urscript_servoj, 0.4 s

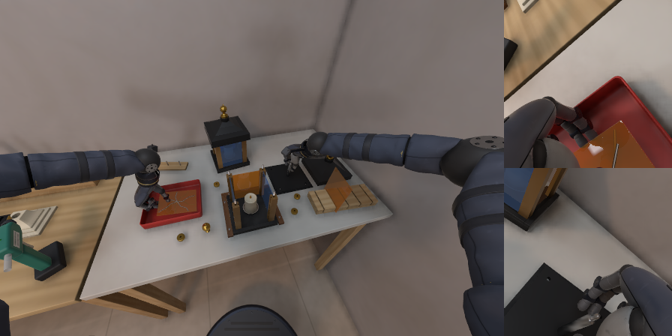R joints 94 35 -115 83 66 -37 49, 666 -166 74, 2 0 -100, 96 27 2, 26, tips 14 26 124, 23 67 126, 6 68 125, -10 40 66, -21 39 59. L joints 98 53 -124 97 82 -78 150, 505 348 36, 8 -31 -95, 24 -92 32, 31, tips 15 -24 125, 24 -70 125, 6 -70 125, -10 -40 64, -22 -40 58. Torso joints 696. Base. Head 0 45. Camera 132 0 590, 71 0 -70, 0 -100 0
servoj([1.6324, 0.6145, -2.0125, 1.4411, 1.1508, -0.6482, 0.8545]) # right
rq_move(185) # right
set_thumb([0.014, 0.026, 0.124]) # right
set_index([0.023, 0.067, 0.126]) # right
set_middle([0.006, 0.068, 0.125]) # right
set_ring([-0.010, 0.040, 0.066]) # right
set_little([-0.021, 0.039, 0.059]) # right
servoj([1.7166, 0.9235, -2.1589, 1.6942, 1.4269, -1.3677, 2.6184]) # left
rq_move(174) # left
set_thumb([0.015, -0.024, 0.125]) # left
set_index([0.024, -0.070, 0.125]) # left
set_middle([0.006, -0.070, 0.125]) # left
set_ring([-0.010, -0.040, 0.064]) # left
set_little([-0.022, -0.040, 0.058]) # left
set_torso([0.696])
set_base([0.000, 0.000, 0.0000])
set_head([0.0009, 0.7820])

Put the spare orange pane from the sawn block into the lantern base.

servoj([1.6376, 0.6164, -2.0113, 1.4438, 1.1571, -0.6519, 0.8501]) # right
set_index([0.024, 0.068, 0.126]) # right
set_little([-0.021, 0.040, 0.059]) # right
servoj([1.7819, 0.8858, -2.1483, 1.7176, 1.4148, -1.5488, 2.6521]) # left
rq_move(181) # left
set_thumb([0.015, -0.026, 0.125]) # left
set_index([0.024, -0.068, 0.125]) # left
set_middle([0.006, -0.069, 0.125]) # left
set_ring([-0.010, -0.040, 0.066]) # left
set_little([-0.021, -0.039, 0.060]) # left
set_torso([0.693])
set_head([0.0016, 0.7830])
